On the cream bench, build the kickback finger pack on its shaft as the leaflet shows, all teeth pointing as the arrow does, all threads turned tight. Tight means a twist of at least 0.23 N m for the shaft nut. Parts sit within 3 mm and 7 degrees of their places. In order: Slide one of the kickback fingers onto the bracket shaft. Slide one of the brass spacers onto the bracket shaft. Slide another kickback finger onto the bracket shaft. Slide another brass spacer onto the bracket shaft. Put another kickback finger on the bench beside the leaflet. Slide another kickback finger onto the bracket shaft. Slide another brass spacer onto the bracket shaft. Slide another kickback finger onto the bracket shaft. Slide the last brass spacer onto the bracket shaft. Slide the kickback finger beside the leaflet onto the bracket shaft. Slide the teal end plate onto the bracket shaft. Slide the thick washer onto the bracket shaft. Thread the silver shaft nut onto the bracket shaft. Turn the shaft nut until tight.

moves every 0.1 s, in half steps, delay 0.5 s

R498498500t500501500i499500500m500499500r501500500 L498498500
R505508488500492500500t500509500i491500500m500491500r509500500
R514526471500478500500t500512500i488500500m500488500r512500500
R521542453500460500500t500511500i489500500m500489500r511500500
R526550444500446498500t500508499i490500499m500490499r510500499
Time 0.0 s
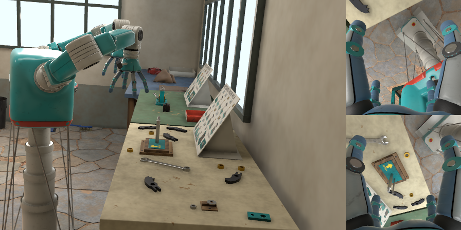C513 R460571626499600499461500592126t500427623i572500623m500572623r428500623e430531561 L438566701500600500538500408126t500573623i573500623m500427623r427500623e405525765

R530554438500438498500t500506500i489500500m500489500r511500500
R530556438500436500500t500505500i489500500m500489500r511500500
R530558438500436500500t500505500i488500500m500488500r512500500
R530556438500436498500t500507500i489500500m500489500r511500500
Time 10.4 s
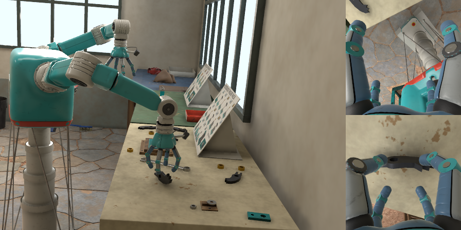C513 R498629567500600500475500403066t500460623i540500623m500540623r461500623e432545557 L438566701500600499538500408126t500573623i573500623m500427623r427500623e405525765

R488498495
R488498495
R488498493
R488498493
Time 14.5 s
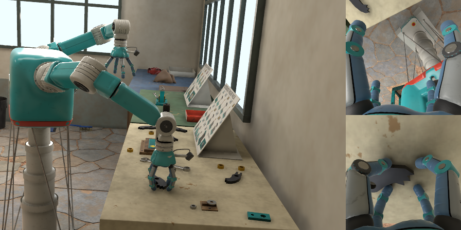C513 R498638557499600500433500425050t500469623i531500623m500532623r465500623e434549558 L438566701500600499538500408126t500573623i573500623m500427623r427500623e405525765

Ri495500500m500495500r506500500
R500502498i495500500m500495500
R500502498i495500500m500495500
Ri499500500m500495500r506500500
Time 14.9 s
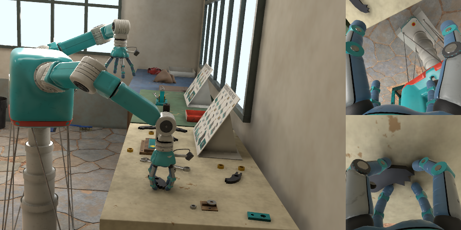C513 R498638557499600500434500425047t500467623i526500623m500527623r468500623e434549558 L438566701500600499538500408126t500573623i573500623m500427623r427500623e405525765

Rm500495500
Rm500495500r507500499
Rm500499500r507500499
hold
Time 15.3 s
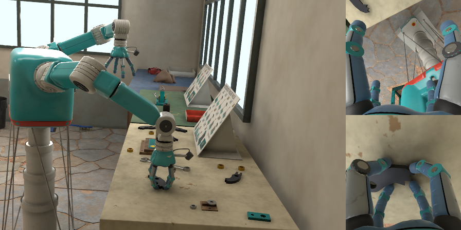C513 R498638557500600500434500425041t500467623i521500623m500521623r469500624e434548558 L438566701500600499538499408126t500573623i573500623m500427623r427500623e405525765

Rr506500500
hold
Rr506500500
Rr507500500
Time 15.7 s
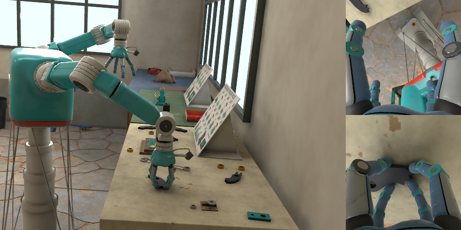C513 R498638557500600500434500425037t500467623i521500624m500517624r471500624e434548558 L438566701500600499538500408126t500573623i573500623m500427623r427500623e405525765

hold
Rr508500499
Rr509500499
hold
Rr508500499
Rr509500499
hold
Rr509500499
Rr510500498
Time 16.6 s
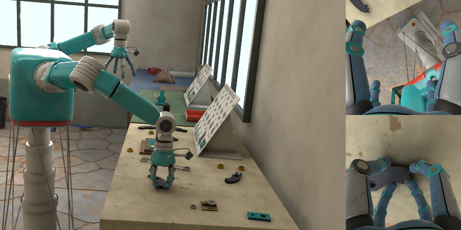C513 R498638557500600500434500425038t500466623i522500624m500517623r477500625e434548558 L438566701500600499538499408126t500573623i573500623m500427623r427500623e405525765

Rr510500498
Rr510500498
Rr510500498
hold
Rr510500498
Rr511500498
hold
Rr511500497
Ri498500499r512500497
Rr510500497
Rt500510497i486500494m500488494r518500491
Rt500519494i475500487m500477487r529500482
Rt500525490i468500480m500472481r536500474
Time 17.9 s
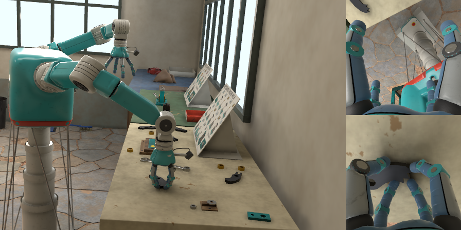C513 R498637557500600500434500425039t500465624i523500624m500517623r482500626e434548558 L438566701500600499538499408126t500573623i573500623m500427623r427500623e405525765

Ri468500480m500480486r535500475
Rm500481487r534500476
Rt500523491i468500481
hold
hold
